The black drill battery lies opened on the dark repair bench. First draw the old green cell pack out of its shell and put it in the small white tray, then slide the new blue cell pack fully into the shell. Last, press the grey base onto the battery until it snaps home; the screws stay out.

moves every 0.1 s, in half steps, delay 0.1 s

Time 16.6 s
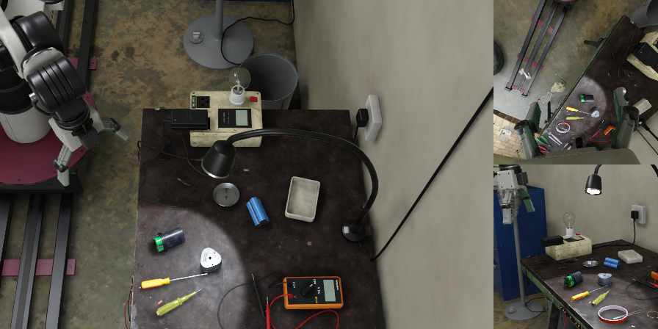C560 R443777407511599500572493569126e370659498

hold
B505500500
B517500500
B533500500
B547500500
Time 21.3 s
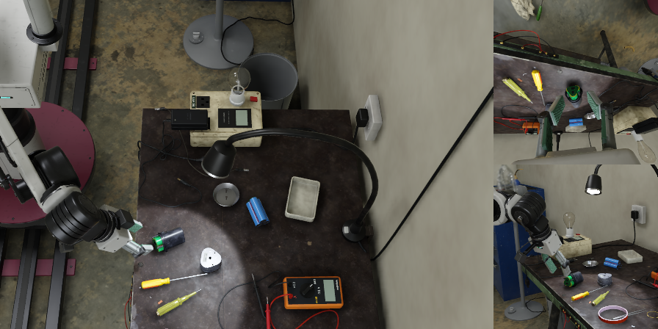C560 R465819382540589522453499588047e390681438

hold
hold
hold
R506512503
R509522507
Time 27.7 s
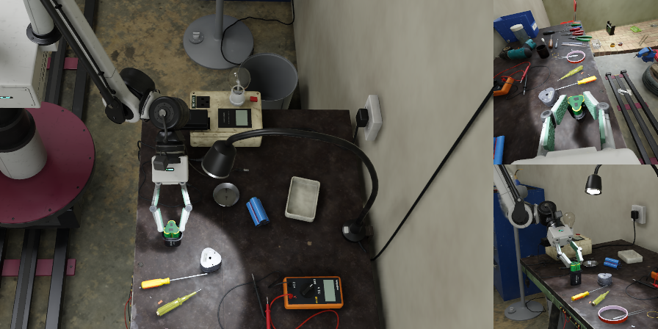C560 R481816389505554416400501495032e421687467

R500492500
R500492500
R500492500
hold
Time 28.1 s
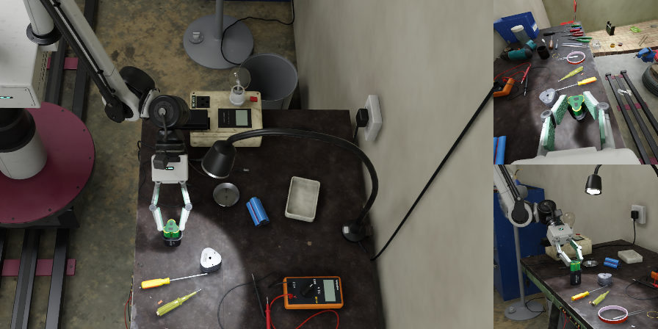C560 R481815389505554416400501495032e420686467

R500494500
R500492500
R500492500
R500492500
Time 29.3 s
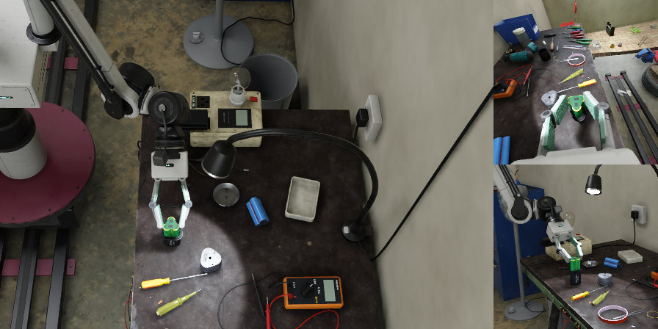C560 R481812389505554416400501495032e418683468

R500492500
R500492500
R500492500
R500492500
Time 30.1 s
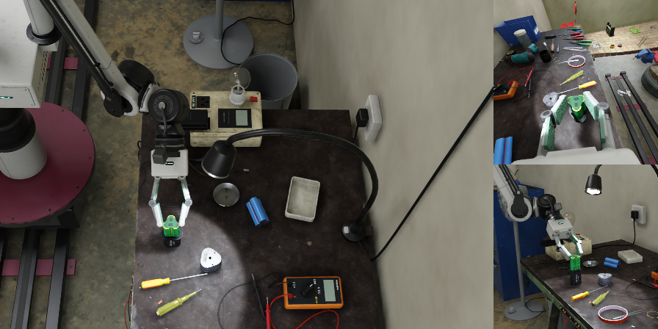C560 R481810389505554416400501495032e417682469

hold
R500494500
R500494500
R500492500
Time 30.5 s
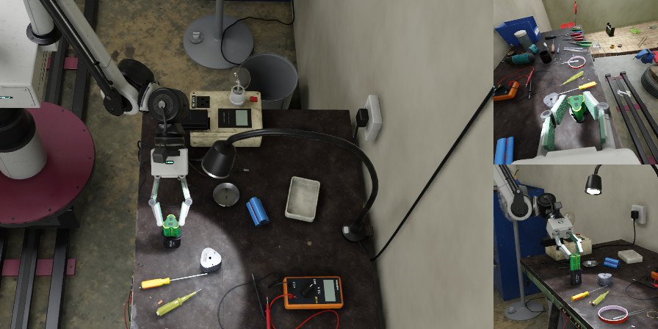C560 R481809389505554416400501495032e416681469

R500492500
R500492500
R500492500
R500492502
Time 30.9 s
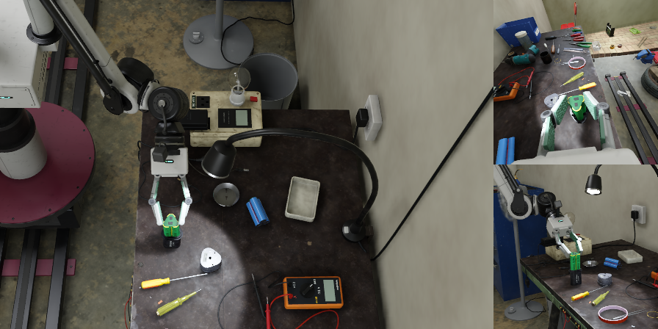C560 R481808389505554416400501495032e415681469

R500492502
R500486500
R500480500
R498470500
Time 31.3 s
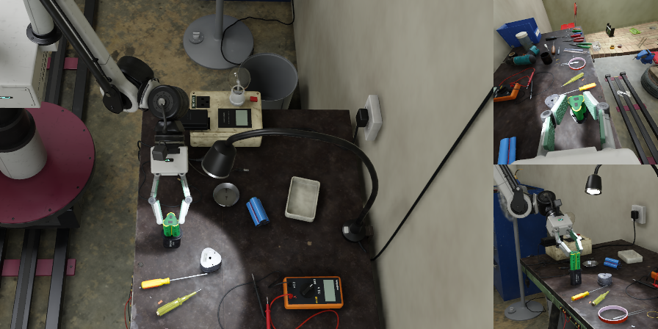C560 R481806389505554416400501495032e414680470

R498466500
R500472500
hold
hold
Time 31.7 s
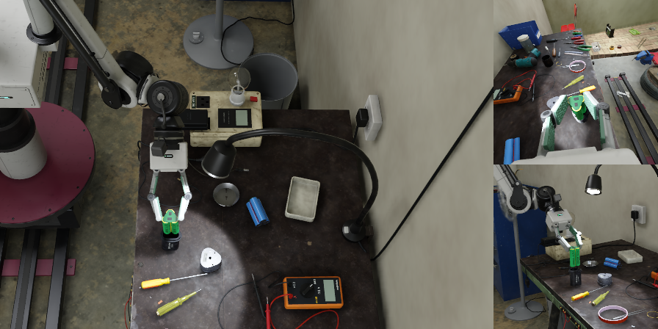C560 R481802389505555416400501495032e411677471

hold
hold
R506488503501494506500
R513478508501488512500
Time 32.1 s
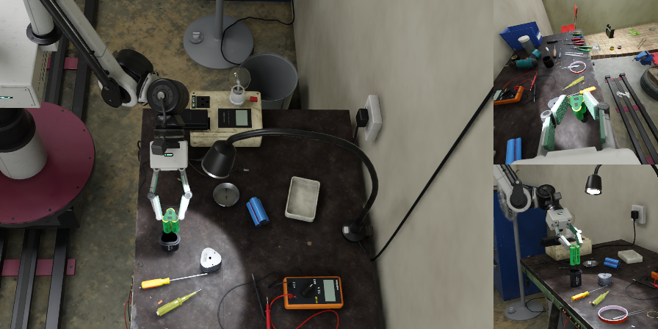C560 R481801389505554416400501495032e411676471

R529474513501478522500
R544476519502466532500
R560482525503456545500
R567486530504448551500
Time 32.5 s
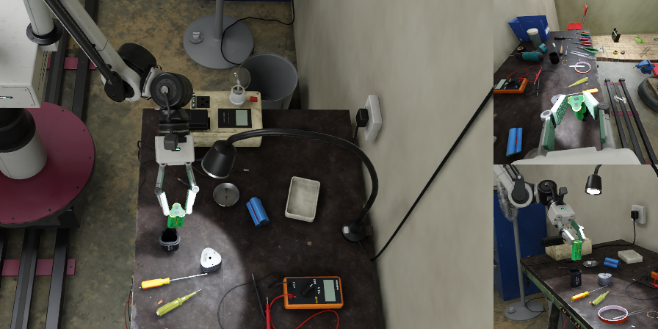C560 R485798390507556417402491485032e409674473

R573490532504444555500
R575492533504442557500
R577494533504440557500
R577498535505440559500
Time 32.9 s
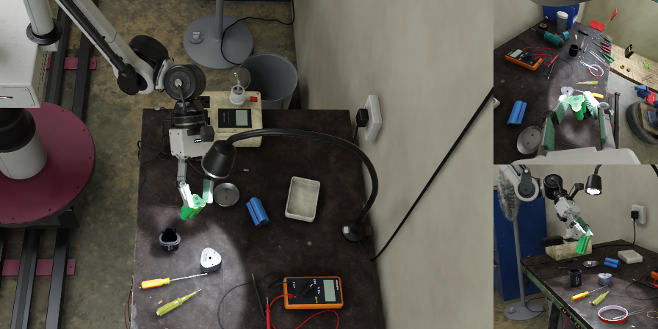C560 R497796396514561422420461455032e409674475

R577504535505440559500
R577508535505440559500
R575510533504440557500
R575514535504440557500
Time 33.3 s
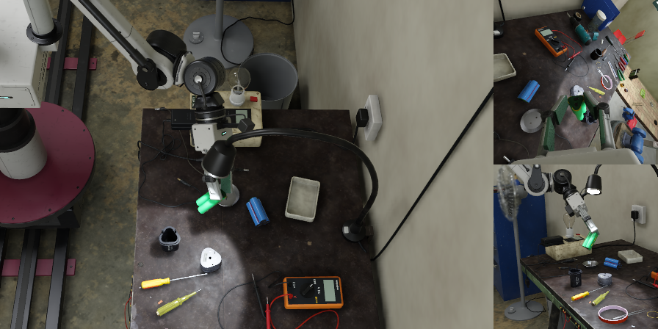C560 R509796401517568429454442433032e411675477

R575518535506440557500
R575522535505440559500
R573526532505440559500
R573528532503440559500
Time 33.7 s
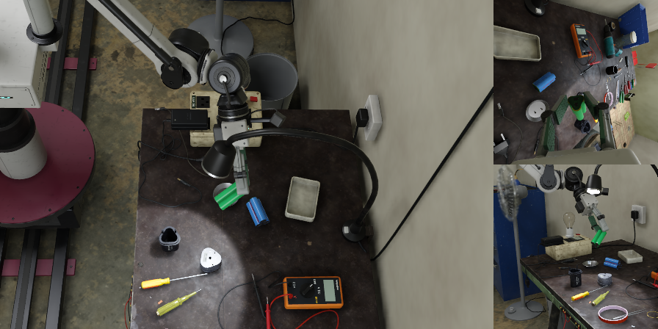C560 R521799407516576437498436423032e417679477

R575532535504440557500
R575536535504440557500
R573540534506442557500
R573544532505442559500
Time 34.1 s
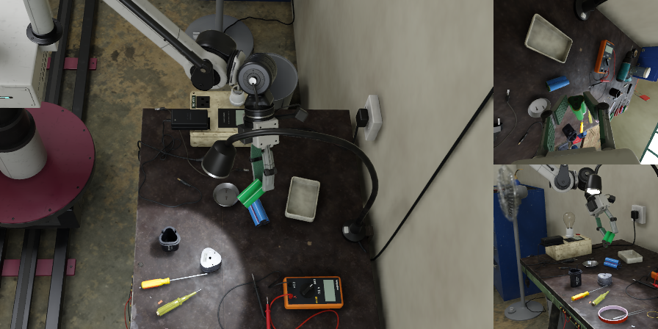C560 R533805412511581443542444429032e425687477

R573548534505440559500
R573550534503440559500
R573554532504440557500
R571556532504442557500
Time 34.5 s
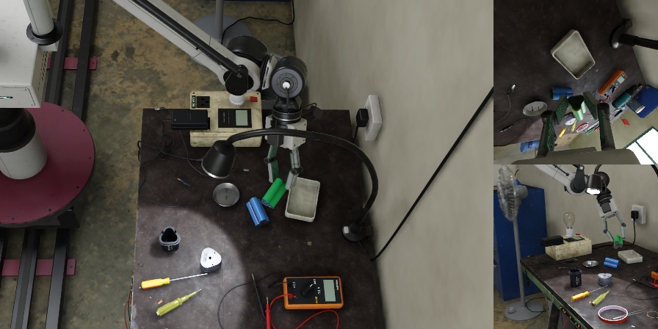C560 R544812418501585447578466447032e435700478

R565556530504446551500
R555550526503454545500
R544540521502464534500
R532528516501474526500
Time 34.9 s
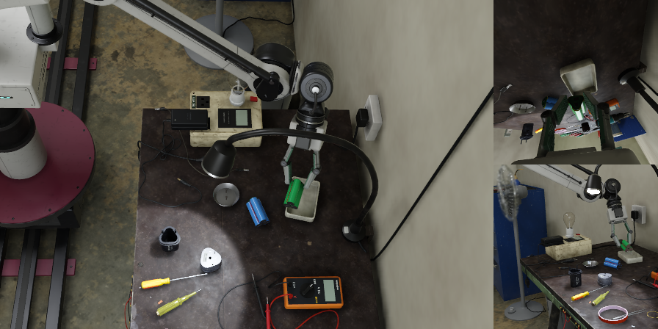C560 R554821422493585448596491472032e445717479

R519516510500484516500
hold
hold
R500500500
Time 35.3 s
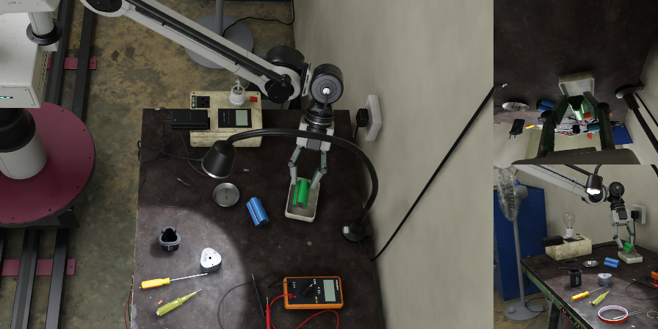C560 R558824424490584447598500481032e449726480

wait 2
R504508496506502499500
R511518495512502497500
R511522495519502496500
R506524497521502496500
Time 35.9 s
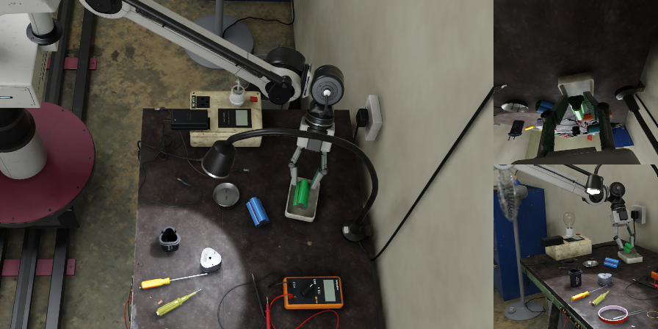C560 R558824424490585448598500481032e449727479

R502522498519500496500
R500522498514500498510
R500516498508500499505
R500508500504500498500
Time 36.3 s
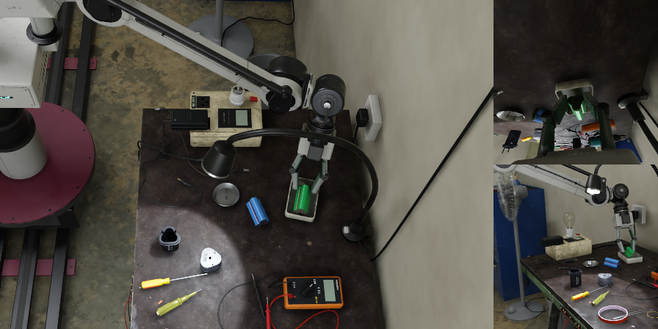C560 R559829423491590458598500480032e449729476

hold
hold
hold
hold
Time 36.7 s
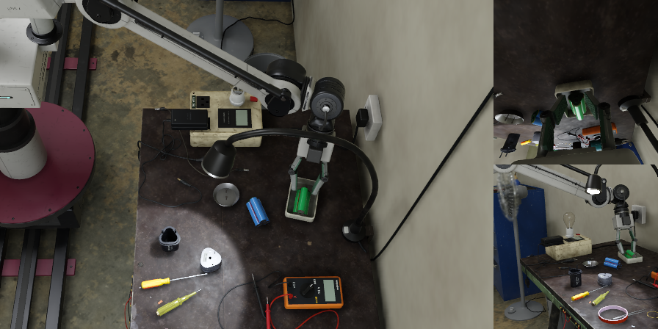C560 R559830423492591460598500480038e449730476

hold
R500484500
R498468500500500500507
R490448497500494500500
R477438491498488500500
R448440482492472499500
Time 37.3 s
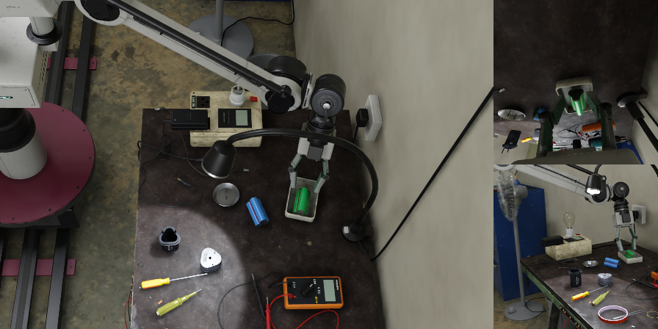C560 R559827423492591460598500480045e448727476

R417450472488456499500
R391470465484442498500
R379488464482436498500
R385508467482438500500
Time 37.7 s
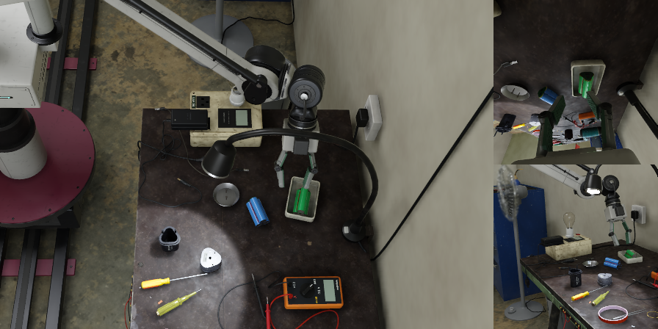C560 R548818419501589455600499500045e439707476

R401518471484446500500
R424522479490460501500
R447520484494472501500
R469514492
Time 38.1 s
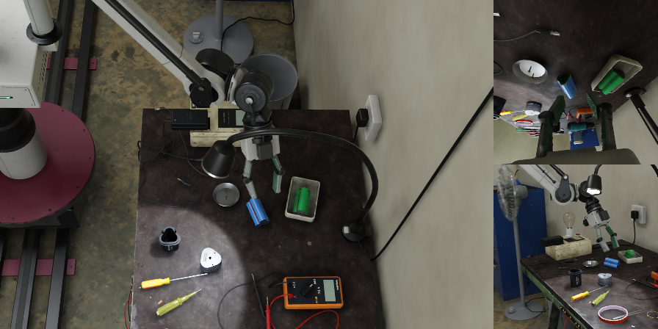C560 R532819414517585450595499531045e429693474

R486508496498492500500
hold
hold
hold
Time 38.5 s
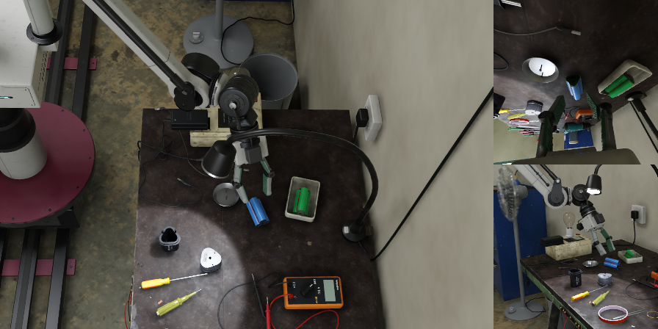C560 R528821413521584450592500538045e427691474

hold
R500516498
R500530496
R503542494
R503544494
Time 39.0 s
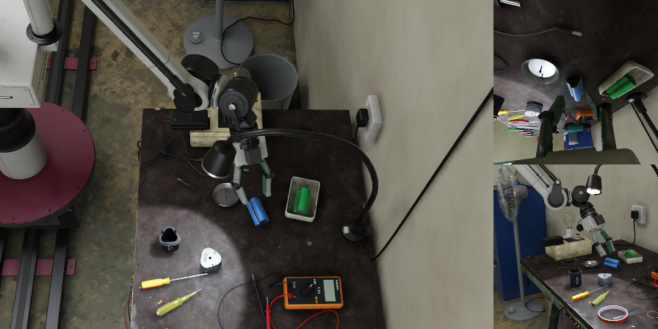C560 R528823413521584450592500538045e428692473

R502538496
R500534496
R500528498
R500524500
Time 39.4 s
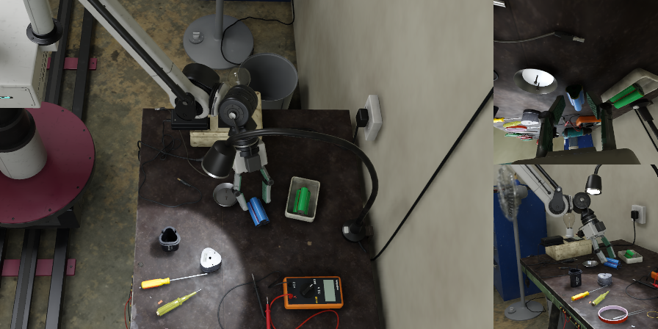C560 R528829412521584450592500538045e431696472

R500516500
hold
hold
R500502500500502500477
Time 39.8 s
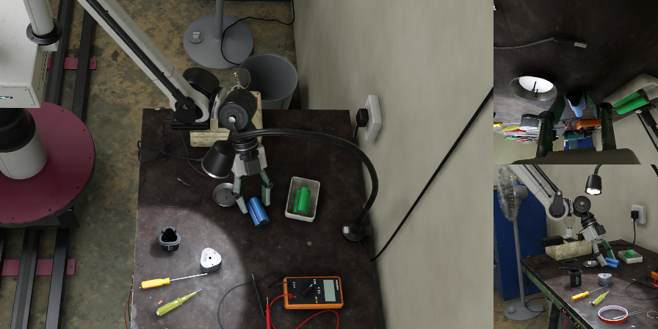C560 R528832412521584450592500538045e432698471

hold
R500500500
hold
hold
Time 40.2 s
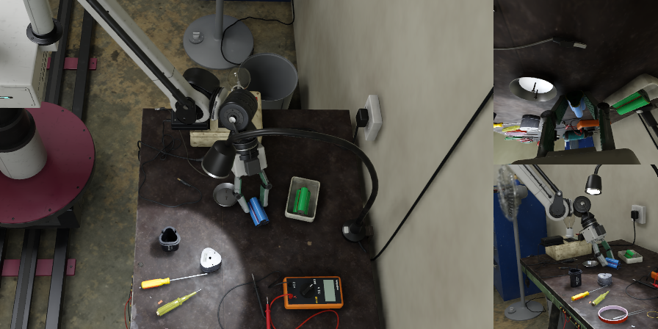C560 R528833412520584450593500537033e432699471

hold
hold
hold
R500480500
R498460500500502500500
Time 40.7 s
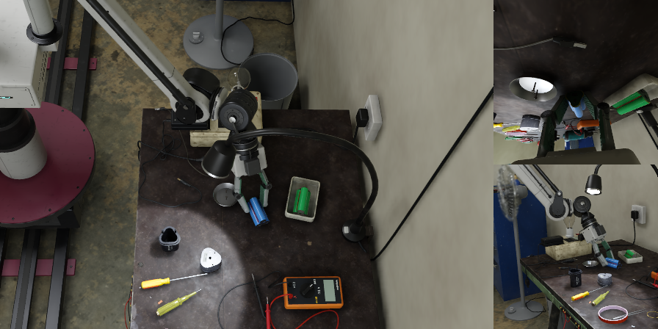C560 R528833412520584450593500537032e432699471

R492440497501512494500
R485428492502524486500
R475430487503542474500
R468434482502556466500
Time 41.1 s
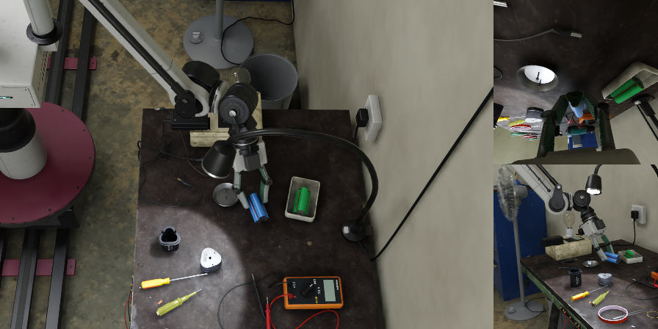C560 R528825412520584449595497532032e429694472

R462442480503566458500
R460446479503570456500
R458450479503572454500
R456452479503572452500
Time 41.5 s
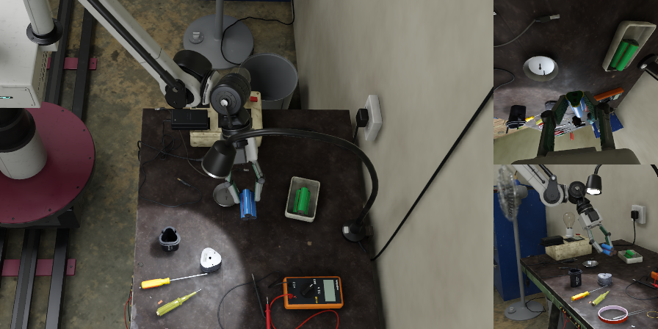C560 R523816409519581445598480505032e423687473

R456456479504570450500
R456458477504570450500
R456462477504570448500
R458464477502568448500
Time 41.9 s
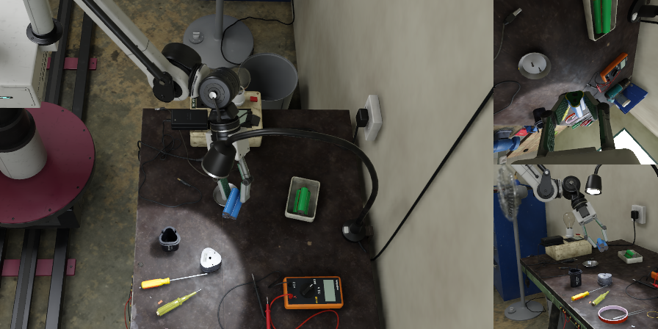C560 R515808405518577439581453464032e418681474

R456468477502568448500
R456470477500566446500
R458474479500566444500
R458476479500566444500
